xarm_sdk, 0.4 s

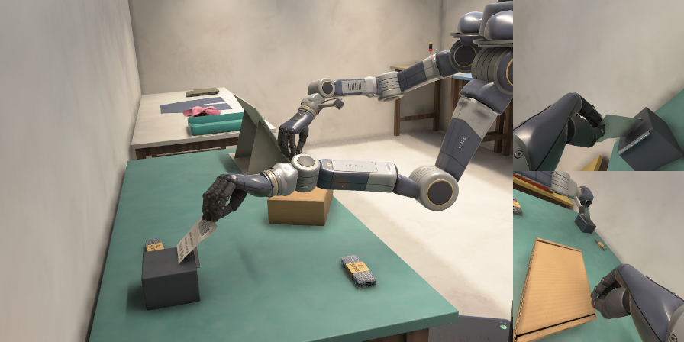R 602 -13 139, 10 14 -98, 56 81 17, 0, tips 15 41 124, 21 51 125, 4 49 125, -13 51 122, -28 53 109. L 683 512 157, 47 62 -63, -60 -30 -74, 0, tips 15 -42 123, 20 -53 125, 4 -52 124, -12 -46 120, -28 -51 109. Base. Camera 333 1348 533, 27 -92 -30, -96 -26 -7
right.set_servo_cartesian([602.1, -12.8, 138.6, 170.0, 0.2, 145.2])
right.set_gripper_position(0)
right.move_thumb(14.6, 41.1, 123.5)
right.move_index(21.2, 51.0, 125.4)
right.move_middle(4.1, 49.4, 125.0)
right.move_ring(-12.7, 50.8, 121.9)
right.move_little(-27.5, 53.3, 109.4)
left.set_servo_cartesian([683.0, 511.7, 157.2, -130.3, 13.1, -48.3])
left.set_gripper_position(0)
left.move_thumb(15.2, -42.5, 123.2)
left.move_index(20.2, -52.9, 125.3)
left.move_middle(4.1, -52.5, 124.3)
left.move_ring(-11.8, -45.8, 119.6)
left.move_little(-27.9, -50.9, 109.5)
base.move(0.0, 0.0, 0.0)

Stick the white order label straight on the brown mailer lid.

right.set_servo_cartesian([602.9, -12.2, 138.1, 170.0, 0.1, 145.2])
right.set_gripper_position(5)
right.move_thumb(15.6, 43.8, 122.7)
right.move_index(21.4, 48.8, 124.5)
right.move_middle(4.3, 48.7, 123.9)
right.move_ring(-12.7, 50.7, 121.9)
right.move_little(-27.6, 53.2, 109.4)
left.set_servo_cartesian([657.9, 431.4, 188.3, -130.7, 12.6, -52.2])
left.move_thumb(17.2, -57.7, 117.1)
left.move_index(19.5, -40.5, 120.2)
left.move_middle(4.2, -48.5, 121.8)
left.move_ring(-11.7, -46.8, 120.6)
base.move(0.1, -0.1, 0.0)
